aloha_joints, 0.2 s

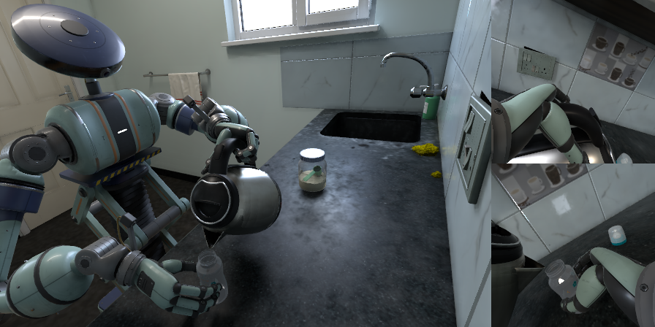R joints 15 42 -17 121 -152 50 -86, 584 -204 49, 46 75 -47, 85 -53 0, 45, tips 16 15 125, 21 75 126, 4 75 126, -12 72 122. L joints 64 16 -50 113 21 -76 103, 597 -74 241, 36 -77 -52, -93 -31 -18, 55, tips 16 27 117, 21 -45 82, 5 -41 71, -10 -36 62. Torso joints 293. Camera 884 -471 481, -50 75 -43, 85 51 -11
[1.116, 0.281, -0.875, 1.972, 0.360, -1.327, 1.806, 0.57, 0.016, 0.027, 0.117, 0.021, -0.045, 0.082, 0.005, -0.041, 0.071, -0.010, -0.036, 0.062, 0.261, 0.739, -0.290, 2.118, -2.654, 0.870, -1.509, 0.47, 0.016, 0.015, 0.125, 0.021, 0.075, 0.126, 0.004, 0.075, 0.126, -0.012, 0.072, 0.122, 0.293]

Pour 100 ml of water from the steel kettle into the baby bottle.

[1.130, 0.280, -0.873, 1.973, 0.373, -1.350, 1.800, 0.55, 0.011, 0.026, 0.117, 0.022, -0.044, 0.078, 0.006, -0.042, 0.065, -0.010, -0.037, 0.055, 0.258, 0.739, -0.288, 2.122, -2.656, 0.870, -1.508, 0.43, 0.015, 0.018, 0.125, 0.021, 0.073, 0.126, 0.004, 0.074, 0.125, -0.012, 0.072, 0.122, 0.293]
